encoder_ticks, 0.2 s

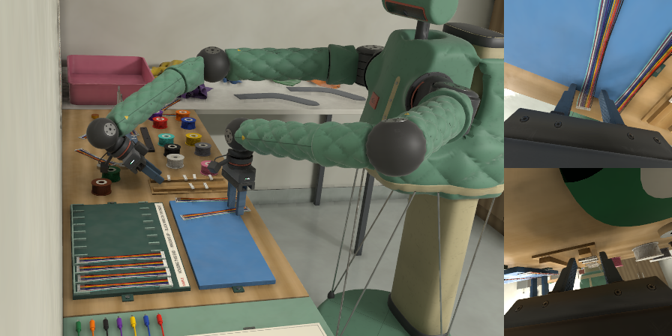R joints 88 15 -106 59 -48 111 -134, 827 -35 804, -77 0 -64, 0 -100 0, 43. L joints 99 50 -111 122 87 -75 82, 646 191 804, 0 0 -100, 20 -98 0, 43. Torso joints 551. Base. Camera 1077 1688 1545, -28 -89 -37, -96 26 9
3054,2214,838,2722,1497,3311,519,43,3176,2615,789,3432,3041,1192,2986,43,551,0,0,2048

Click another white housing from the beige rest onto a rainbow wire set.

3054,2214,838,2723,1498,3311,520,3,3176,2615,789,3431,3042,1192,2985,3,551,0,0,2048
